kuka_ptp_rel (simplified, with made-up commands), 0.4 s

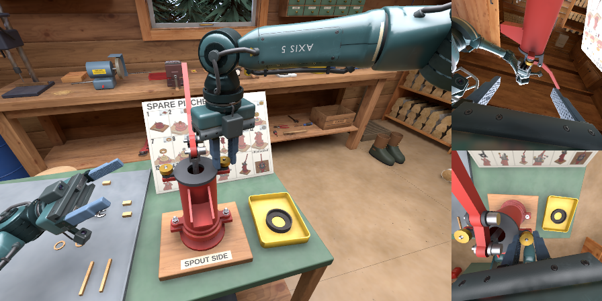R joints 120 24 -109 93 -62 84 46, 457 -84 246, -1 -1 -100, 27 -96 0, 26. L joints 26 41 -28 88 -19 70 -94, 457 148 226, 0 -91 41, 100 0 0, 104. Torso joints 413. Base. Head -11 34. Camera 115 -18 509, 81 -16 -57, -20 -98 0

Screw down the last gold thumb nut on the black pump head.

R: PTP_REL {A1 5.05, A2 -1.98, A3 -7.03, A4 0.17, A5 5.22, A6 -4.67, A7 45.45}
R: GRIP(21.5)
L: PTP_REL {A1 0.01, A2 0.04, A3 0.01, A4 0.10, A5 0.01, A6 -0.08, A7 0.05}
